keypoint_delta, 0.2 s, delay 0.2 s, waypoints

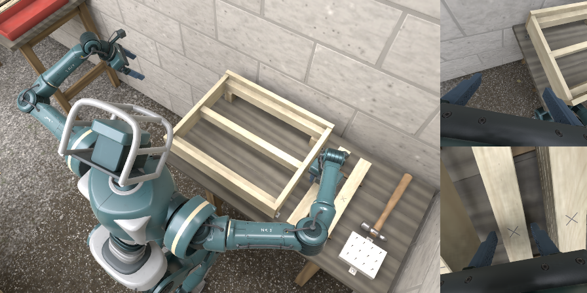R 324 1209 540, 0 100 1, 78 0 -63, 60. L -375 984 960, 53 81 24, 39 1 -92, 110. Base. Camera 1287, -4 86 51, 100 5 0

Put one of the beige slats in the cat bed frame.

R500507500501500499501499499 L500500500 B500499500
